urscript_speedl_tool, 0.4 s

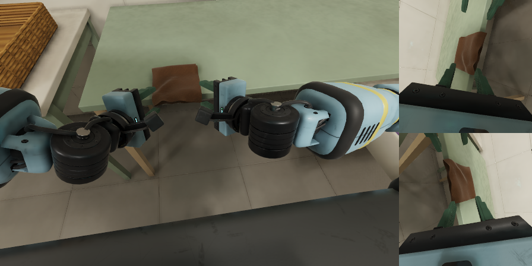R 15 305 307, -49 40 78, -6 -90 42, 45. L -118 306 285, 26 41 88, 7 90 -44, 45. Base. Head -8 58. Camera 1179, 0 85 53, 100 0 0

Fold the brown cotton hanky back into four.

speedl(in_tool([0.004, -0.021, 0.019, -0.10, -0.03, -0.04]), a=5) # right
rq_move(139) # right
speedl(in_tool([-0.009, 0.023, 0.014, 0.11, -0.04, 0.03]), a=5) # left
rq_move(140) # left
set_base([0.000, -0.002, 0.000])
set_head([0.00, 0.00])
